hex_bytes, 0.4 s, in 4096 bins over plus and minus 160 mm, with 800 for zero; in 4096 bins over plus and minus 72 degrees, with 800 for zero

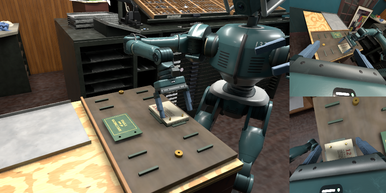R 122 395 639, 25 84 -48, -89 0 -46, 110. L 320 154 508, -89 42 15, 10 -13 99, 110. Base. Camera 490, 1 47 89, 100 -2 0

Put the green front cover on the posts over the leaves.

853BB26777F882B7FC000800800800800800800000800800800
